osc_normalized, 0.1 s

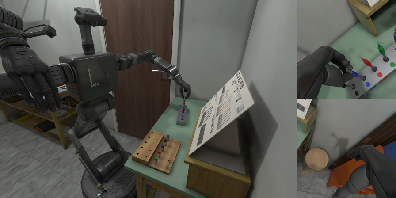R 369 -362 437, 0 0 -100, 100 0 0, 96, tips 15 -12 123, 21 106 124, 4 106 125, -13 107 122, -28 104 102. L 415 486 142, 3 1 -100, -98 -20 -3, 1, tips 15 -38 125, 24 -56 126, 6 -52 125, -10 -42 58, -22 -41 52. Base. Camera 797 -464 589, -56 72 -42, 79 61 -2

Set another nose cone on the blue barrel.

[0.000, 0.000, 0.000, 0.000, 0.000, 0.000, -1.00, 0.000, 0.000, 0.000, 0.000, 0.000, 0.000, 0.000, 0.000, 0.000, 0.000, 0.000, 0.000, 0.000, 0.000, 0.000, 0.000, 0.000, 0.000, 0.000, 0.000, 0.000, 0.89, -0.002, 0.013, 0.001, -0.003, -0.011, 0.001, 0.000, -0.011, 0.006, 0.000, 0.000, 0.000, 0.000, 0.000, 0.000, 0.000, 0.000, 0.000]
